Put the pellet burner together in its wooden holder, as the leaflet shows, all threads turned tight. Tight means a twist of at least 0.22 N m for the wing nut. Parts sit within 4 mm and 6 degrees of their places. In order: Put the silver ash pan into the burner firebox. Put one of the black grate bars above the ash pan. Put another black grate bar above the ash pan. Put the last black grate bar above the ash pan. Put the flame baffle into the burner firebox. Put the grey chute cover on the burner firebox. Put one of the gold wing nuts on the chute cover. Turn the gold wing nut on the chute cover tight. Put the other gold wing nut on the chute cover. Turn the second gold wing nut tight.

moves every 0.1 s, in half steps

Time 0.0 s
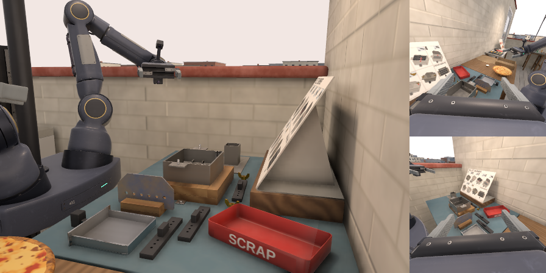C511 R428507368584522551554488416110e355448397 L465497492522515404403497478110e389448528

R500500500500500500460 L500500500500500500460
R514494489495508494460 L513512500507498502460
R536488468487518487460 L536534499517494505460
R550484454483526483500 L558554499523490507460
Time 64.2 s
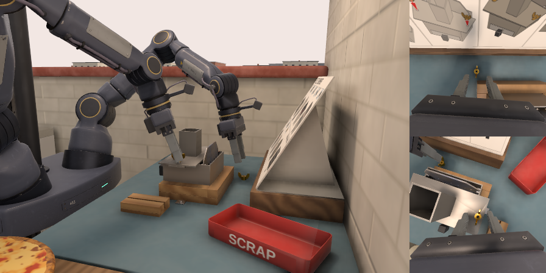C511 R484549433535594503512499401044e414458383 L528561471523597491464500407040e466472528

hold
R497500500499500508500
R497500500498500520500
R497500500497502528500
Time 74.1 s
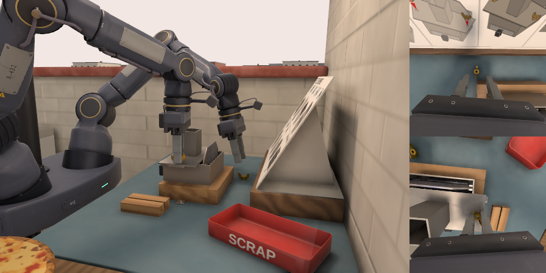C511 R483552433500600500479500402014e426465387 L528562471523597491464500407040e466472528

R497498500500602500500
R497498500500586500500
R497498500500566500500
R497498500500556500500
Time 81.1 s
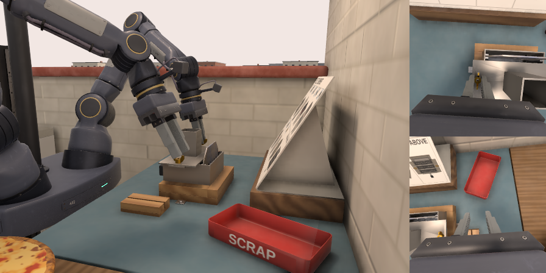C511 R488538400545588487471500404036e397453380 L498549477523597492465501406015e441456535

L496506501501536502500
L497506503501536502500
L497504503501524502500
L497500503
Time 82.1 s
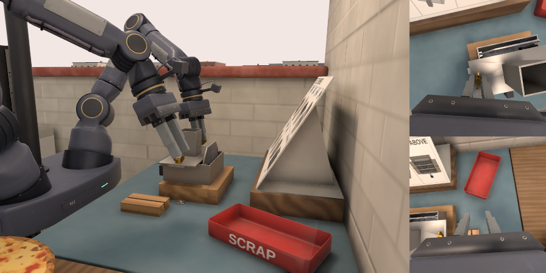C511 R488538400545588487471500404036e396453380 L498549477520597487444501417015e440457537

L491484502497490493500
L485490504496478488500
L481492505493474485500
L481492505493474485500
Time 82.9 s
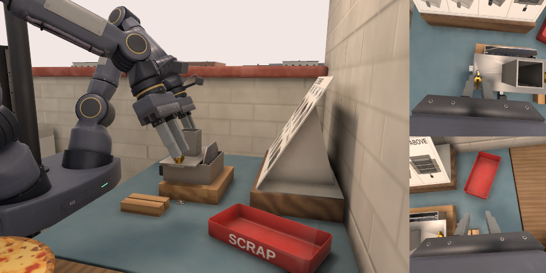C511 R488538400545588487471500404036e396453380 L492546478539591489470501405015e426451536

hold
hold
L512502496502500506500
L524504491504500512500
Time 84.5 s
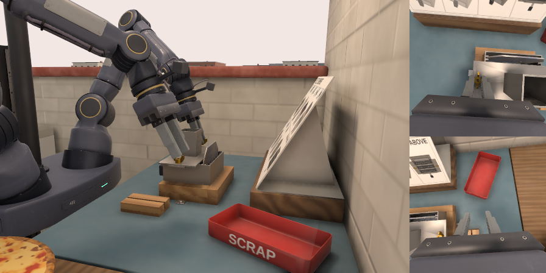C511 R488538400545588487471500404036e396453380 L498549477534593489467501406015e436454536

L497506500500536500500
L496506501500536500500
L496502501501524502500
L497498503
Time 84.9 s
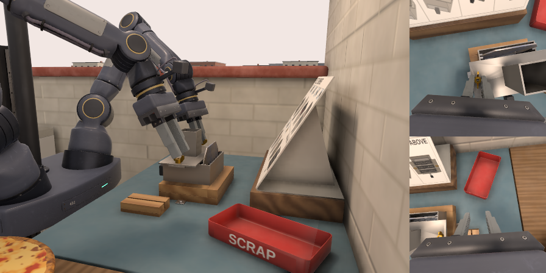C511 R488538400545588487471500404036e396453380 L498549476531593481447501415015e436455539

hold
hold
hold
hold
L497492500
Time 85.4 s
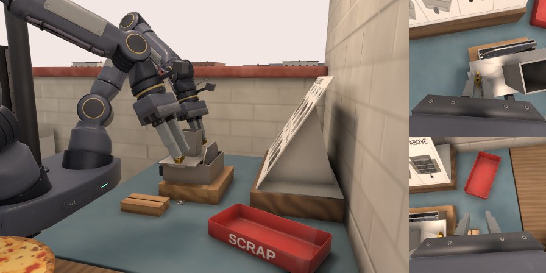C511 R488538400545588487471500404036e396453380 L498549477530594482446501416015e436455539

L496484501500498500500
L488484504500490500500
L481488508500480500500
L476490509500476500500
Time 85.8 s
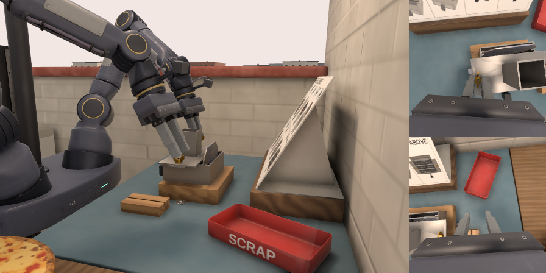C511 R488538400545588487471500404036e396453380 L496547478531594484452501412015e432454538

L476492509500476500500
L485496507500484500500
hold
L497498500
L497498500
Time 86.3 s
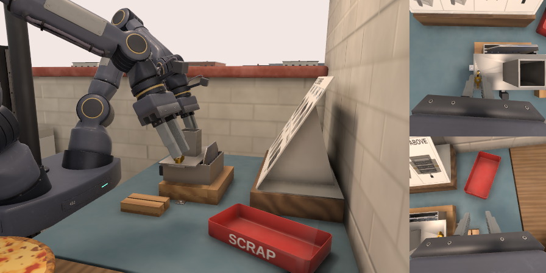C511 R488538400545588487471500404036e396453380 L493546479533594488463501407015e429452537

L497498500500500497500
L503500497498500491500
L509500495493500485500
L512500496492500481500
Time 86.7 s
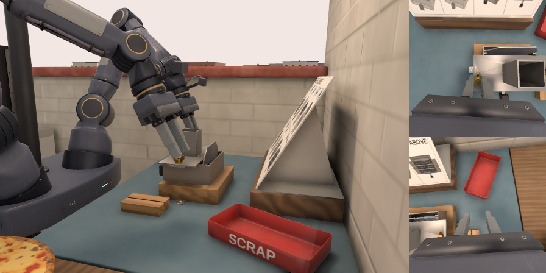C511 R488538400545588487471500404036e396453380 L494546478538591486463501407015e428452537

L512500496493500482500
L511502494496500488500
L508506494
L505506496
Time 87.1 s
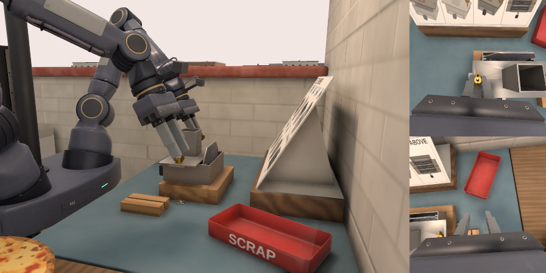C511 R488538400545588487471500404036e396453380 L497547477546587483463501407015e428452537

L502504499
L498504501
L497508500
L497508500
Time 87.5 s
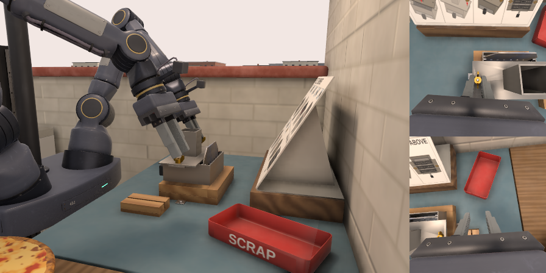C511 R488538400545588487471500404036e396453380 L497549477546587483463501407015e430452537

L498508501
L498506501
L498504501500502500500
L497500500500516500500
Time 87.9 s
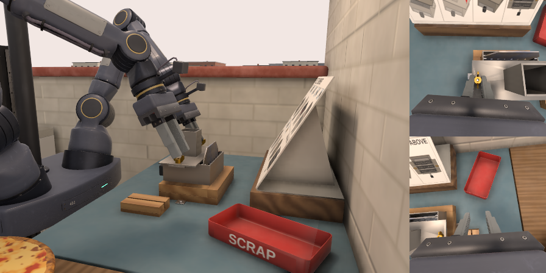C511 R488538400545588487471500404036e396453380 L497550477546587482463501407015e431453537

L497498500501530502500
L497498500500536500500
L497498500500536500500
L498494501500524500500
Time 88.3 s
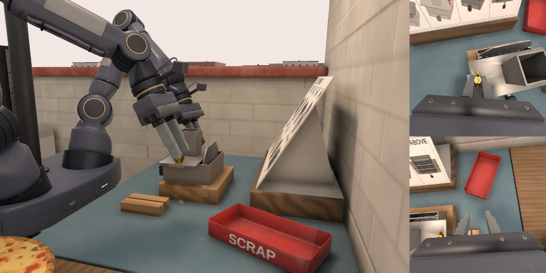C511 R488538400545588487471500404036e396453380 L497550477541587474444501417015e430453539

L498492501
L497494500
hold
hold
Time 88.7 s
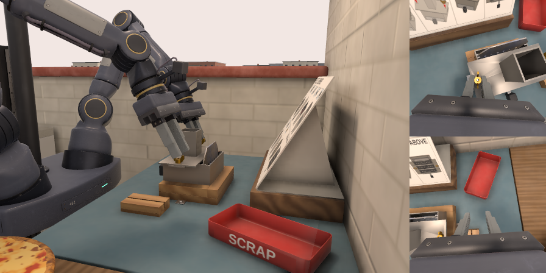C511 R488538400545588487471500404036e396453380 L497549477539587471439501421015e429453540

L498502501
L498504501
L497506500
L497504500502502499500
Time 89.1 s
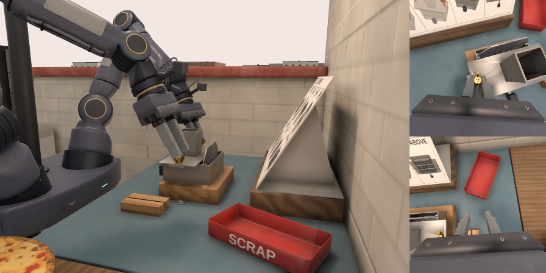C511 R488538400545588487471500404036e396453380 L497550477539587471439501421015e430454540

L497502500502516499500
L497502500500530500500
L497502500500536500500
L497502500500536500500
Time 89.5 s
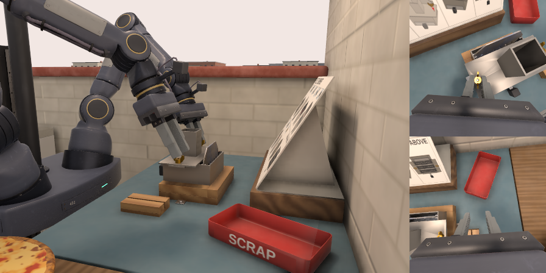C511 R488538400545588487471500404036e396453380 L497550477533587464426501433015e431455543

L498500501500522500500
hold
L498500501502502499500
hold
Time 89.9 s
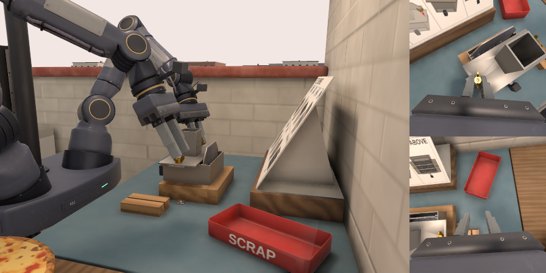C511 R488538400545588487471500404036e396453380 L497550477530587461420501441015e432457545

hold
L498498501
L498494501
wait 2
L500494500500500500529
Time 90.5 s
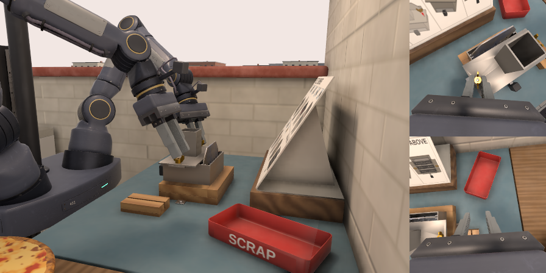C511 R488538400545588487471500404036e396453380 L497550477529587461419501441015e432457545

hold
hold
L496498501
hold
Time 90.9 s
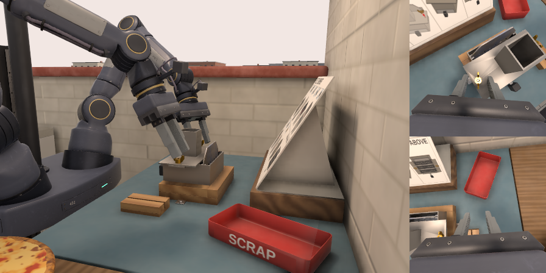C511 R488538400545588487471500404036e396453380 L497550477529587461419501441044e432457545

hold
L497498500503500500500
L497498500511500507500
L497498500521500516500
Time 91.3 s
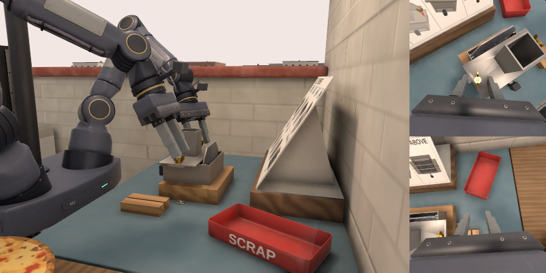C511 R488538400545588487471500404036e396453380 L497550477528589464419501441044e433457545

L498498501526498520500
L497498503528498521500
L496498501528498521500
L496498501529498520500
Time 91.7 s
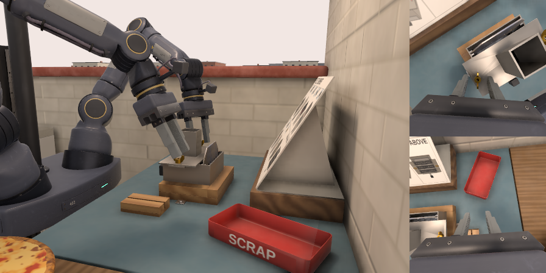C511 R488538400545588487471500404036e396453380 L497550477515597480420500440044e443460541

L496500501529498520500
L498500501525498518500
L505500503516500513500
L511500507
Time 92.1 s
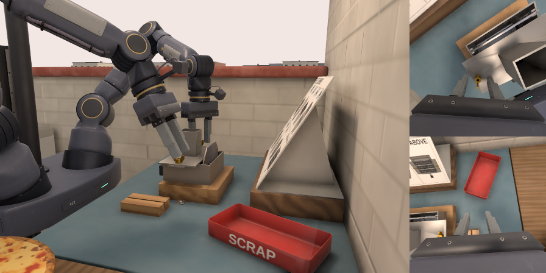C511 R488538400545588487471500404036e396453380 L497550477501600500420501439044e453464536

L499500514
L486500524
L487498531
L498498535
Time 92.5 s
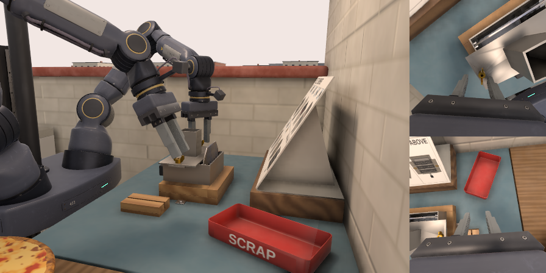C511 R488538400545588487471500404036e396453380 L496550482500600500420500440044e450462538

L512500531
L525500524
L533498512
L537498498
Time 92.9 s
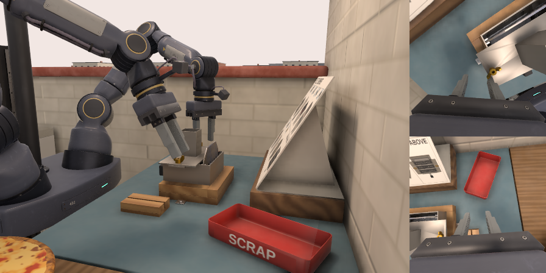C511 R488538400545588487471500404036e396453380 L501550487500600500420500440045e450463540

L536500478
L532500464
L519498456
L501498460
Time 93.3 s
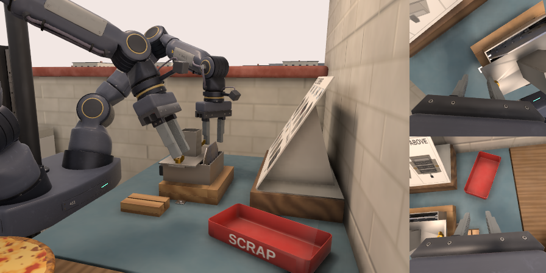C511 R488538400545588487471500404036e396453380 L507550481500600500420500440044e457467536

L484498467
L471498474
L463498486
L459498500
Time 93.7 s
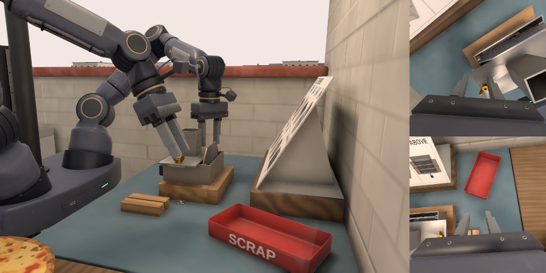C511 R488538400545588487471500404036e396453380 L503550476500600500420501440044e457466534

L458500521
L463500537
L478500543
L494498541
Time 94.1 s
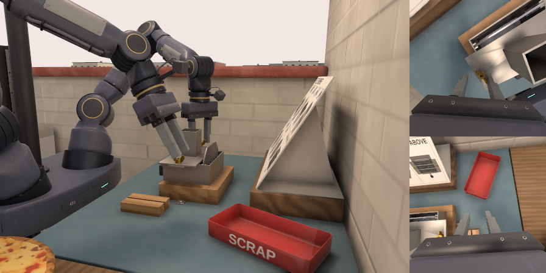C511 R488538400545588487471500404036e396453380 L496550482501600500420501440044e450462538

L512498534
L524498527
L533500512
L537500498
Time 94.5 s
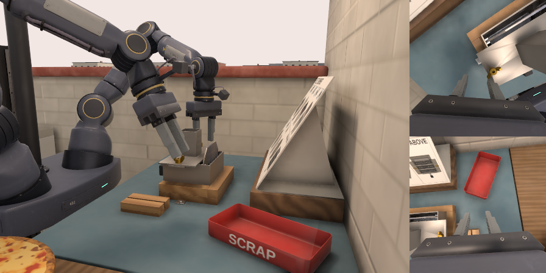C511 R488538400545588487471500404036e396453380 L501550487500600500420500440045e450463540

L536500478
L531498462
L519498456
L501498460
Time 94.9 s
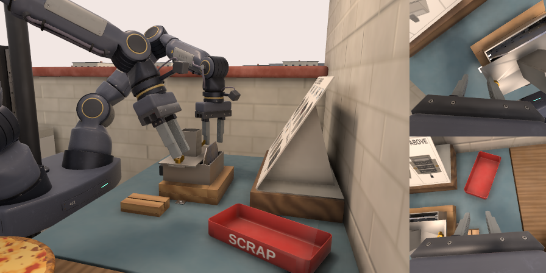C511 R488538400545588487471500404036e396453380 L507550481500600500420500440044e457467536

L482498465
L470498473
L465498485
L462498500
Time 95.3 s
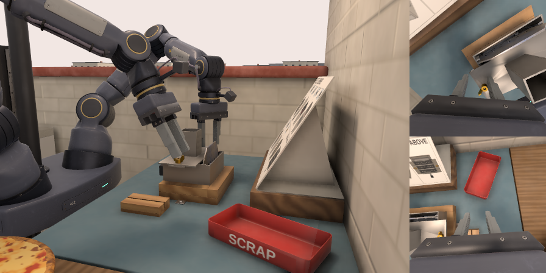C511 R488538400545588487471500404036e396453380 L503550475500600500420501440044e457466534

L467500514
L474500519
L484500515
hold
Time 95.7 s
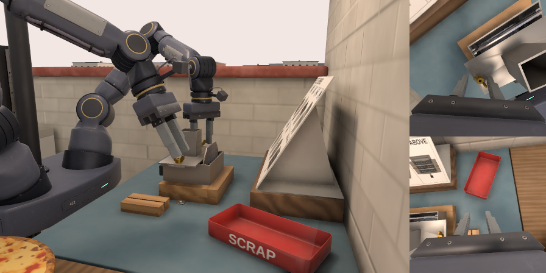C511 R488538400545588487471500404036e396453380 L498550478501600500420501440044e453464536

hold
hold
L493498511
L488498520
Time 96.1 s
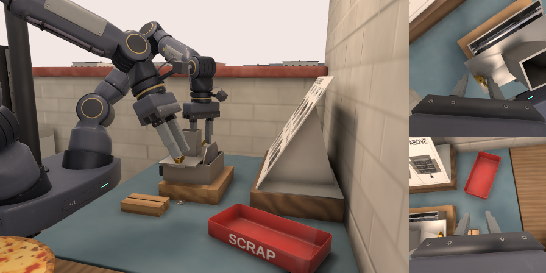C511 R488538400545588487471500404036e396453380 L498551478500600500420500440044e452463536

L491498530
L501498536
L514500533
L524500527
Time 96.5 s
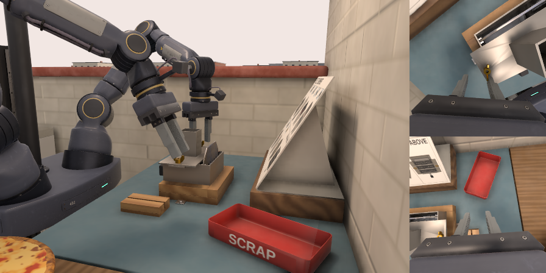C511 R488538400545588487471500404036e396453380 L498550485500600500420500440045e449462539

L533500515
L536500499500498500500
L535500477
L531498462
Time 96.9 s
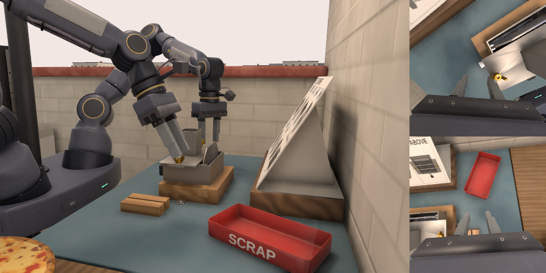C511 R488538400545588487471500404036e396453380 L505551485499600500421499439044e454465538

L519498456
L501498460
L484498464
L473498473
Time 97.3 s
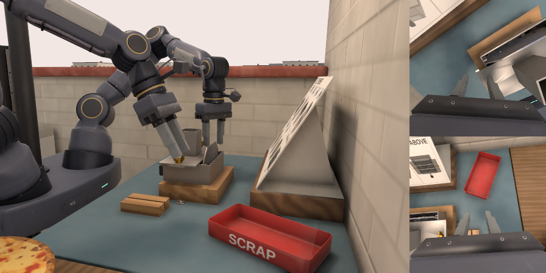C511 R488538400545588487471500404036e396453380 L507551478500600500421500439044e458467534

L463498486
L460498502e484490513
L459498523
L463500537
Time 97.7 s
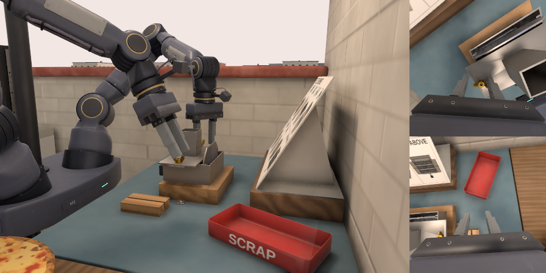C511 R488538400545588487471500404036e396452380 L500551476500600500421500439044e455465536

L476500543
L494498541
L514498533
L526500525
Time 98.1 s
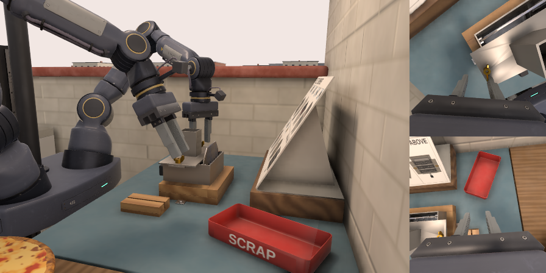C511 R488538400545588487471500404036e396452380 L498551485500600500421500439045e449463540

L531500513
L536500499
L536498478
L531498462
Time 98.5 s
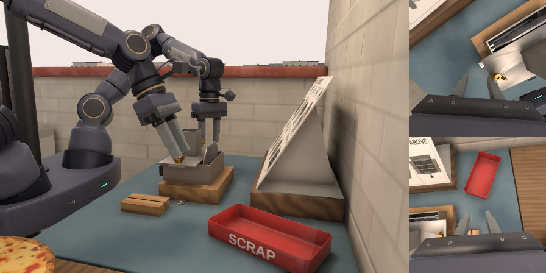C511 R488538400545588487471500404036e396452380 L505551485499600500421500439045e454466539

L519498456
L501498460
L484498467
L471498474
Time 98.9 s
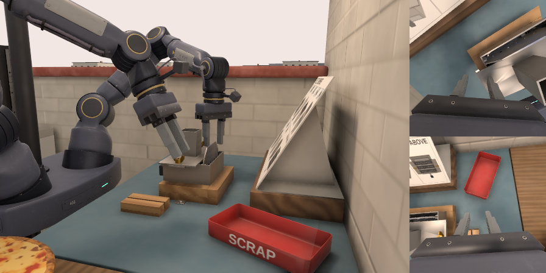C511 R488538400545588487471500404036e396452380 L507551477500600500421500439043e459468535

L463500486
L460500499
L466498512
L474498519
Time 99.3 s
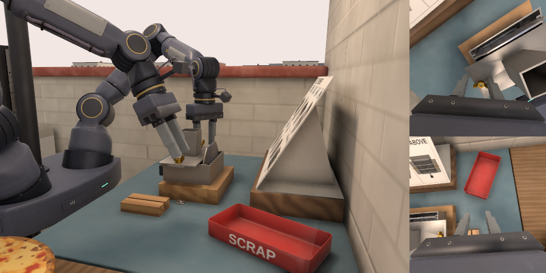C511 R488538400545588487471500404036e396452380 L500551476500600500421500439044e455465535

L480500511
L483502498
hold
hold
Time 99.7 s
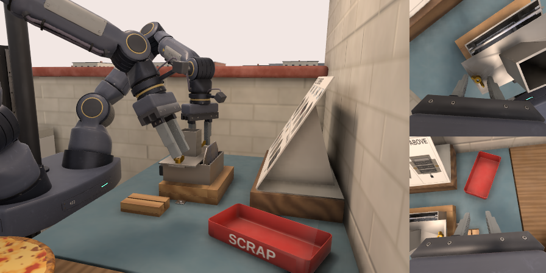C511 R488538400545588487471500404036e396452380 L497551477500600500421500439044e453464536

hold
L497500500500500500460
L497500500500500500460
L497500500500500500460
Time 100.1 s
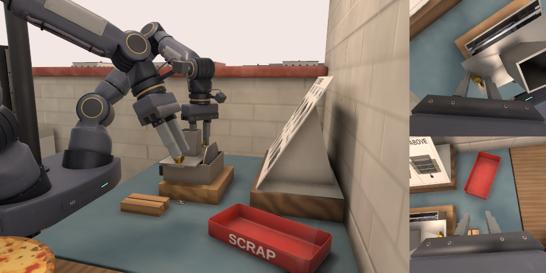C511 R488538400545588487471500404036e396452380 L497552477500600500421500439031e454464536

L500498500500500500464
hold
hold
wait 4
L497498500500542500500
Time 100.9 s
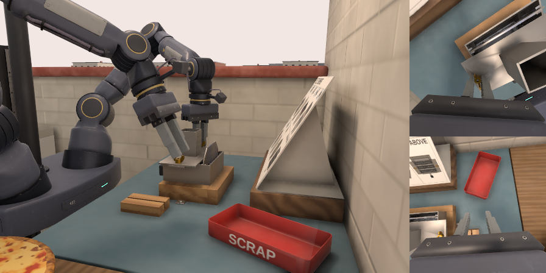C511 R488538400545588487471500404036e396452380 L497552477500600500421500439014e454464536

L497498500500580500500
L497498500499580498500
L497498500499564498500
L498498501500554500500
